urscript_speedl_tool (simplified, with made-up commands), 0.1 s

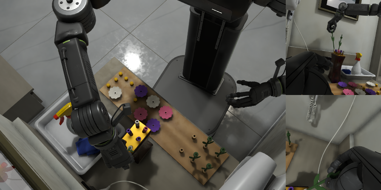R -100 818 174, 2 96 29, 39 26 -88, 8, tips 14 33 103, 19 53 105, 3 53 103, -8 34 56, -18 33 50. L 255 987 419, -82 47 33, 53 40 75, 81, tips 13 11 103, 17 -89 104, 3 -90 106, -11 -90 102, -24 -88 86. Base. Camera 1912, -6 92 38, 100 6 0

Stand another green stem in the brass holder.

right: speedl(in_tool([-0.003, 0.009, 0.017, 0.00, 0.00, 0.00]), a=5)
right: rq_move(255)
right: set_thumb([0.000, 0.000, 0.000])
right: set_index([0.000, 0.000, 0.000])
right: set_middle([0.000, 0.000, 0.000])
right: set_ring([0.000, 0.000, 0.000])
right: set_little([0.000, 0.000, 0.000])
left: speedl(in_tool([0.000, 0.000, 0.000, 0.00, 0.00, 0.00]), a=5)
left: rq_move(0)
left: set_thumb([0.000, 0.000, 0.000])
left: set_index([0.000, 0.000, 0.000])
left: set_middle([0.000, 0.000, 0.000])
left: set_ring([0.000, 0.000, 0.000])
left: set_little([0.000, 0.000, 0.000])
set_base([0.000, 0.000, 0.00])
